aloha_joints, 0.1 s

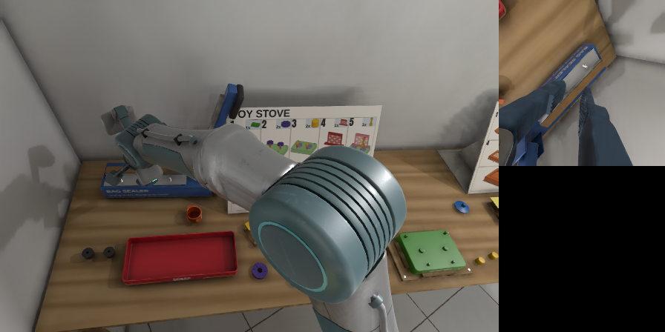R joints -5 28 95 -10 26 105, 725 42 140, 53 -3 -85, 85 -4 53, 28. Torso joints 56. Base. Camera 219 172 752, 43 -46 -78, -65 -76 9
[-0.085, 0.491, 1.651, -0.168, 0.446, 1.832, 0.32, 0.056, 0.000, 0.000, 0.000]

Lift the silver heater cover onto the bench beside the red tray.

[-0.069, 0.604, 1.439, -0.202, 0.695, 2.144, 0.32, 0.056, 0.000, 0.000, 0.000]
